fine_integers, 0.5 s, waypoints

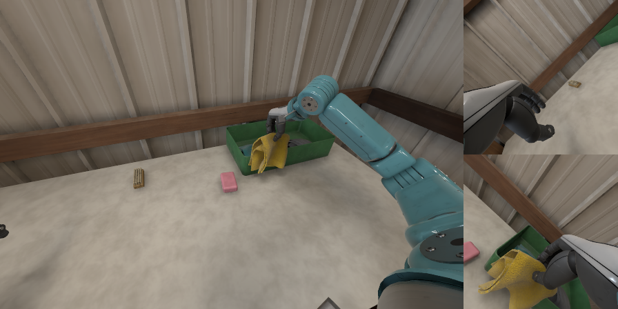R 534 -443 177, 10 -2 -100, 97 -23 10, 7, tips 13 38 123, 21 59 125, 4 61 124. L 522 243 176, 38 -14 -91, -86 31 -41, 37, tips 15 -21 124, 21 -73 125, 4 -73 125. Base. Head -32 38. Camera 169 -46 507, 67 -42 -62, -53 -85 0
53410,-44298,17696,24027,18974,936,660,1300,3846,12289,2147,5898,12463,374,6114,12413,52157,24331,17616,-16424,23398,-5049,3733,1455,-2055,12407,2098,-7292,12528,374,-7283,12516,0,0,0,-5580,6641

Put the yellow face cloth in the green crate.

63952,-46881,9607,24052,19048,897,0,1628,4678,12025,2073,5354,12285,382,5835,12313,52161,24337,17616,-16423,23401,-5056,3762,1469,-2028,12409,2095,-7299,12525,377,-7289,12512,0,3,-1,-5564,6641
